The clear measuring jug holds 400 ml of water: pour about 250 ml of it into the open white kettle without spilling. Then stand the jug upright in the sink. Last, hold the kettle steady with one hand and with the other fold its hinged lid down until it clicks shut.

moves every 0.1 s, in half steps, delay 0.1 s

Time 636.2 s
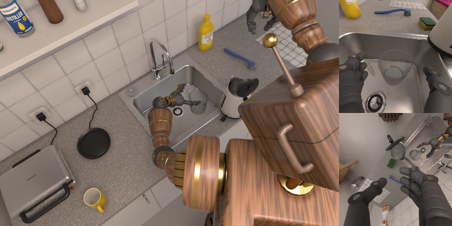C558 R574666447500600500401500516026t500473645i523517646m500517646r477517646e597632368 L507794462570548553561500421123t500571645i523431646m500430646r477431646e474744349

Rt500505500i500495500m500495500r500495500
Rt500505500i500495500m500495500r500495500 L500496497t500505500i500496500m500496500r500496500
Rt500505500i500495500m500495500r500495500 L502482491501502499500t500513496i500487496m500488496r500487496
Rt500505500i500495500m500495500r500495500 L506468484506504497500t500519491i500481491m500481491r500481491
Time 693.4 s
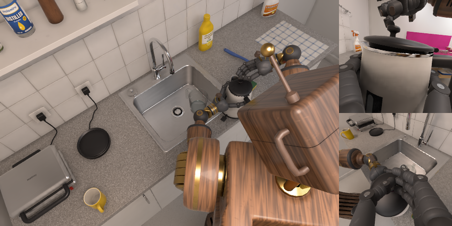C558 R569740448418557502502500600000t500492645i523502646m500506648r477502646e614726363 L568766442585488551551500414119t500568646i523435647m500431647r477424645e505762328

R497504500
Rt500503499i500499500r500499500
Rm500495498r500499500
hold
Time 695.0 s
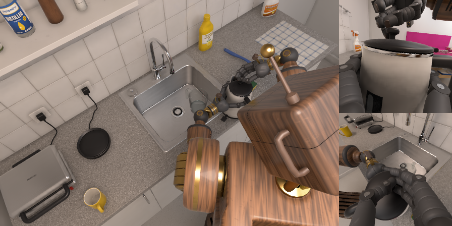C558 R568744448418558502502500600000t500494643i523498645m500506648r477501646e613726363 L568766442585488551551500414119t500568646i523435647m500431647r477424645e505762328

R503532500t500510496
Rm500489495
R499502504500500500500t500510495i500498499m500488495r500496498 L499502504500500500500
Rt500510495m500487494r500496498
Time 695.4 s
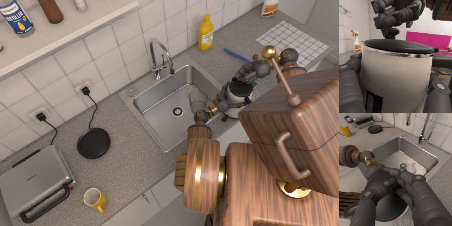C558 R568744448418557502502499600000t500496643i523496644m500507648r477499645e614726363 L568767441585488551551500414119t500568646i523435647m500431647r477424645e505762328

Rt500511494i500498499m500486494
Rt500512494i500498499r500496498
Rr500496498
Rt500513493i500498499m500485494r500495498
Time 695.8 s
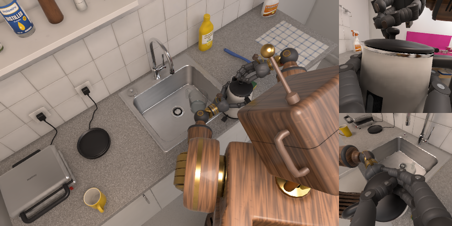C558 R568744449418557502502499600000t500496643i523495643m500508648r477497644e614726363 L569767442585488551551500414119t500569646i523436647m500432647r477425645e506762328

R497500500t500514492m500484493
R497492500i500498499e500490500 L496492502e497490503
R499478499t500515491i500498499m500483492r500494497e500478500 L496480502e497476503
R497468497i500498499m500482492e500470500 L496468502e497470503
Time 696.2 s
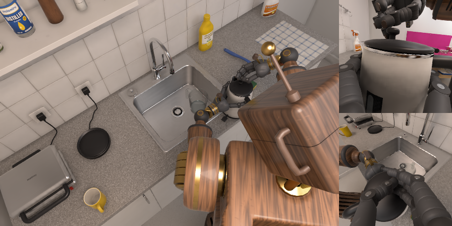C558 R568744449418557502502499600000t500497643i523493642m500508649r477498645e614725363 L568766442585489551551499414119t500569646i523436647m500432647r477425645e506762328

R498470496t500516491i500498499r500492496e500476500 L500466500e500476506
R500486492 L503472497
Rt500512493i500501501m500483493r500497499 L504476498t500466504i500518502m500518504r500517506
Rt500513493i500501501 L503480500
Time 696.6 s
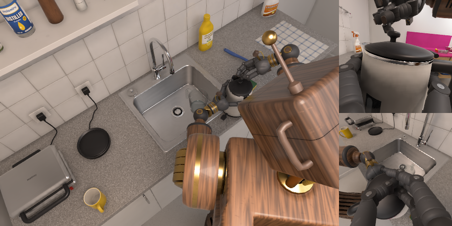C558 R568740449418557502502499600000t500498642i523491641m500509649r477494643e614721363 L568764442585489551551500414118t500568646i523436648m500432648r477425645e505757328

Rt500513492i500500501m500482492r500497498
Rt500510495i500501501m500484494r500498499
Rt500503498i500504502m500488495r500501500
Rt500497501i500507503m500492497r500503502
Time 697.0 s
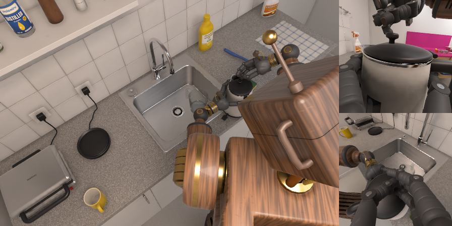C558 R568740450418557502502499600000t500498643i523492643m500509649r477496644e614721363 L568763442585489551551500414117t500568646i523436647m500433648r477429647e505757328

Rt500497500
Rr500502501
hold
Rt500501499
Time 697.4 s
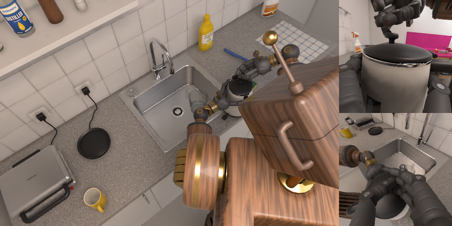C558 R568740449418557502502499600000t500493644i523498645m500506648r477499646e614721363 L568763442585489551551500414117t500567646i523436647m500433648r477428647e505757328

Rm500495498
hold
R498496496
R500486494 L501484499
